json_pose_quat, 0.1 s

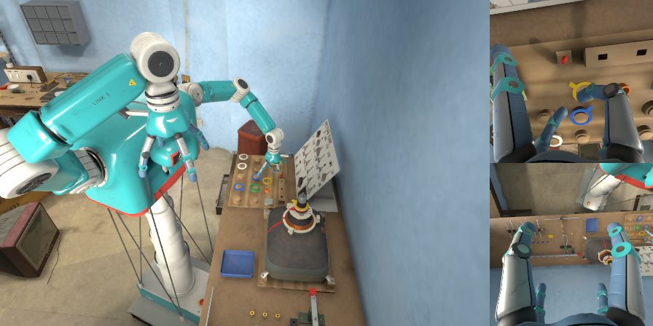R 365 -245 1418, 0 0 -100, 48 88 1, 126, tips 0 -73 123, 72 0 123, 0 72 123, -72 0 123. L 331 505 785, -2 0 -100, 84 -54 -1, 23, tips 0 19 111, 96 0 109, 0 -18 111, -92 0 112. Base. Camera 706 -630 1806, -33 70 -63, 91 42 -1
{"right": {"position": [0.365, -0.245, 1.418], "rotation": [0.001, 0.246, 0.969, 0.003], "gripper": 0.126, "thumb": [0.000, -0.073, 0.123], "index": [0.072, 0.000, 0.123], "middle": [0.000, 0.072, 0.123], "ring": [-0.072, 0.000, 0.123]}, "left": {"position": [0.331, 0.505, 0.785], "rotation": [0.004, -0.876, -0.482, 0.007], "gripper": 0.023, "thumb": [0.000, 0.019, 0.111], "index": [0.096, 0.000, 0.109], "middle": [0.000, -0.018, 0.111], "ring": [-0.092, 0.000, 0.112]}, "base": [0.000, 0.000, 0.000]}

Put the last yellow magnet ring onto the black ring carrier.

{"left": {"position": [0.330, 0.505, 0.768], "gripper": 0.021, "index": [0.096, 0.000, 0.108], "middle": [0.000, -0.017, 0.111], "ring": [-0.096, 0.000, 0.108]}}
